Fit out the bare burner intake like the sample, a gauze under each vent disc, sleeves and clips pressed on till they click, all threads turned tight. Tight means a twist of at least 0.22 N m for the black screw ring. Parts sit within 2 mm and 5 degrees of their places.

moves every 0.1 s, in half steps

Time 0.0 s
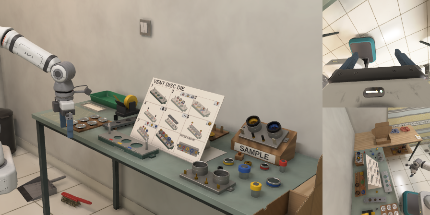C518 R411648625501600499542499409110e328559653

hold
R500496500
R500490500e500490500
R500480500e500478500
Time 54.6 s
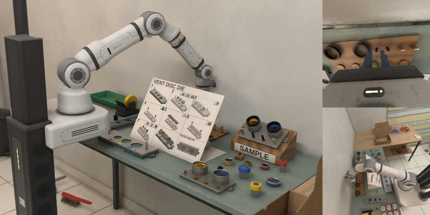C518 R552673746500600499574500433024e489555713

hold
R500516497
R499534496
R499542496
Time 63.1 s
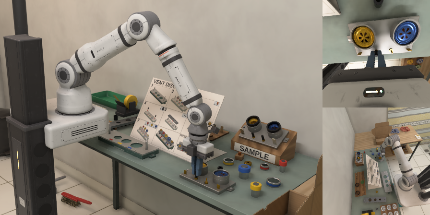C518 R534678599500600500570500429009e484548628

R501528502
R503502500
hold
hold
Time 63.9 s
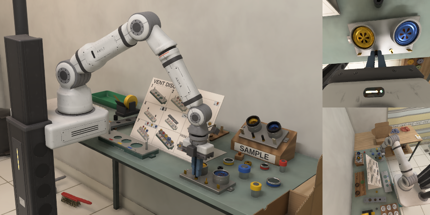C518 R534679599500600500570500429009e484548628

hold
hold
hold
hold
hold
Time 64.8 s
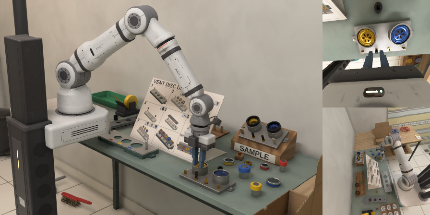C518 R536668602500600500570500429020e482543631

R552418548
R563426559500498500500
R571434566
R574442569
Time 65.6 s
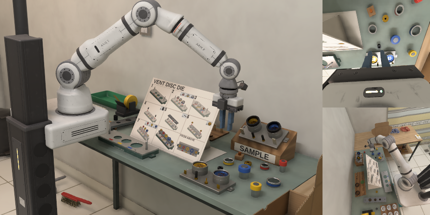C518 R565642629500600500571500430024e486539650

R575456578
R574460582500498500500
R566466588
R556474596
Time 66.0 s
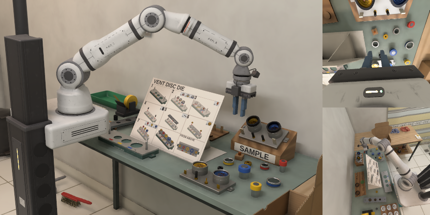C518 R579634647500600500572500431024e492545658

R540488604
R521500612
R502514614
R489522614500498500500
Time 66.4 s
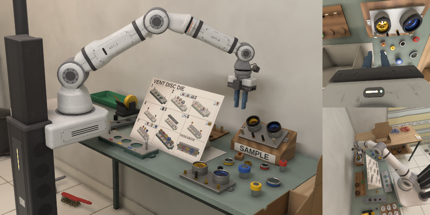C518 R583635670500600499572500431024e495547669

R480530609
R474534608
R469538605
R466540604
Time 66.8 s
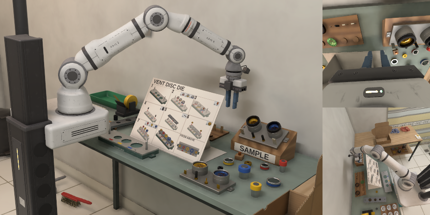C518 R577643692500600499573500431024e494546680

R465544603500498500500
R463544601
R462548600
R462550597
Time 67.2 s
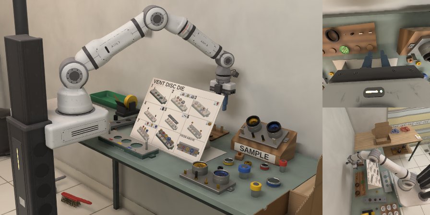C518 R570652713500600499573500432024e493547692

R462552597
R463556594502498499500
R463562588
R466566579
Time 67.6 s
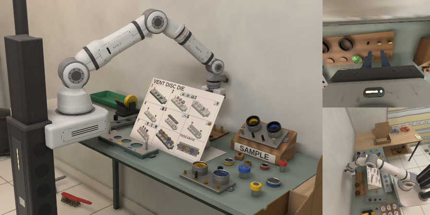C518 R562664732500600499574499433024e492552703

R475560556
R487548531
R495526509
R497510503
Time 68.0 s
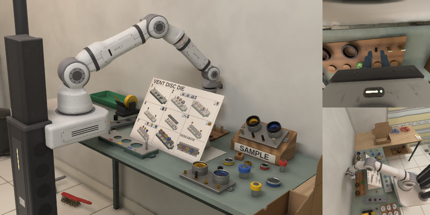C518 R560673738500600500574500433024e493558708

hold
hold
R500516497
R500532497
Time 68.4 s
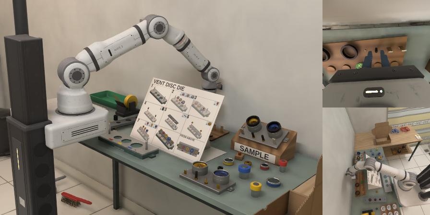C518 R559675738500600500574500433024e493558708

R499540498
R500534500
R499520498
hold
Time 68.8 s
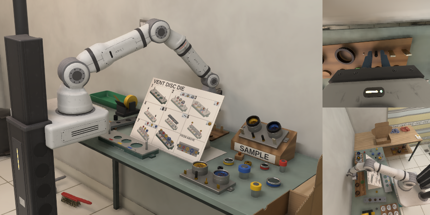C518 R559681738500600500574500433024e495563709

hold
R500500500500500500476
hold
hold
hold
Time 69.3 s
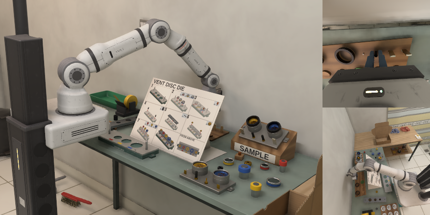C518 R560681738500600500574500433009e495563709

hold
hold
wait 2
R500478500
R500456497
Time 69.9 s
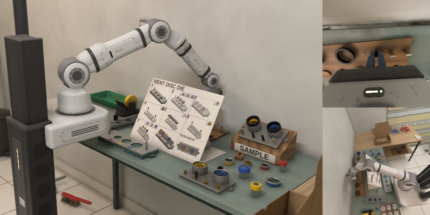C518 R560680738500600500574500433009e495562709

R507434487
R513428469
R526428443
R534434424
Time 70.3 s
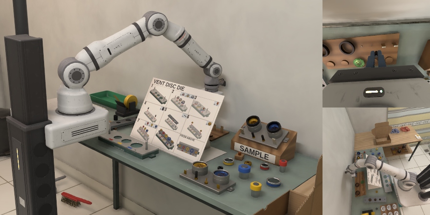C518 R562666732500600500574500433009e492553704

R538440413
R538442410
R538444407
R537444406
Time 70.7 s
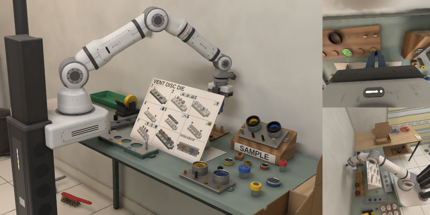C518 R570654714500600500574500433009e493548693

R534448406498502501500
R533448404
R532450402
R529454399
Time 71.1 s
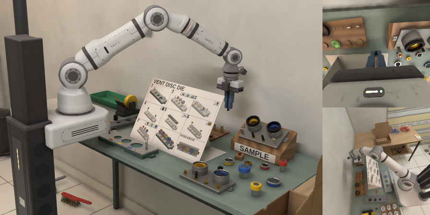C518 R577643694500600499573500432009e494546682

R525458397
R521460396500502500500
R516464392
R510472392
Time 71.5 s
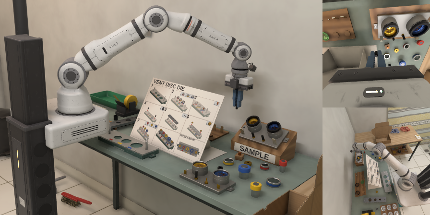C518 R582635672500600500573500431009e494546672

R499482390
R488490389
R475502389
R465512392500502500500
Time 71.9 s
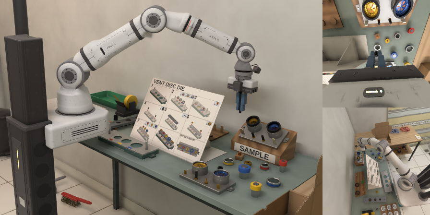C518 R580633649500600500573500431009e493545660

R455524400
R448532406
R441538411
R438540414
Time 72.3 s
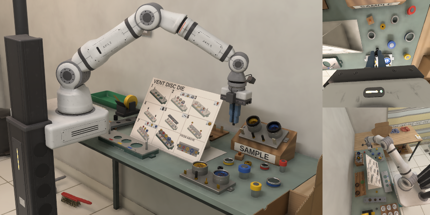C518 R569639629500600500572500431009e488542650

R438542414500502500500
R440544412
R441546414
R441550417
